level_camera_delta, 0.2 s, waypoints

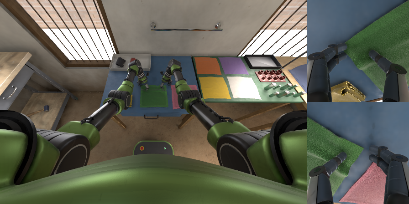R 117 794 572, 6 100 6, 80 -9 59, 49, tips 0 -34 146, 12 32 147, -12 32 147. L -93 795 559, -3 100 3, 76 4 -64, 49, tips 0 34 146, 12 -32 147, -12 -32 146. Base. Head 0 63. Camera 1575, 0 89 45, 100 0 0

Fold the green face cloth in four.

R500498499500500499499t500501500i500500500m500500500 L500504500500500501501t500501500i500500500m500499500 B500500500 E501500
